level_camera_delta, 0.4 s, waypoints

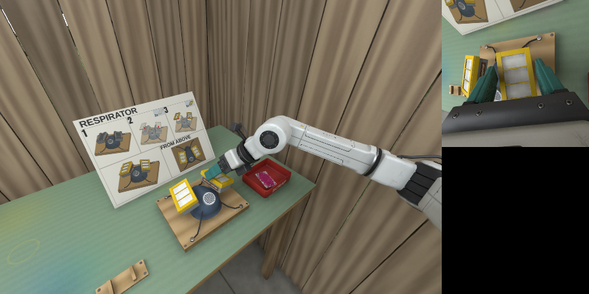R -11 412 446, -63 75 21, 64 34 69, 66. Base. Camera 527, 0 57 82, 100 0 0

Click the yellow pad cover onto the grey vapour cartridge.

R504484504500500500528 B500500500
